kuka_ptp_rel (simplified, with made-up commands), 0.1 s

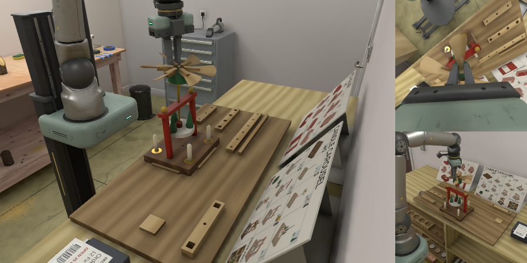R joints 27 3 26 103 0 74 -151, 456 -9 1161, 0 3 -100, 51 86 3, 13. Torso joints 518. Base. Camera 903 -687 1381, -42 77 -48, 88 48 -1

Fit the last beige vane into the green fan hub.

PTP_REL {A1 -0.02, A2 -0.14, A3 -0.10, A4 -1.50, A5 0.07, A6 1.60, A7 -0.05}
GRIP(51.9)
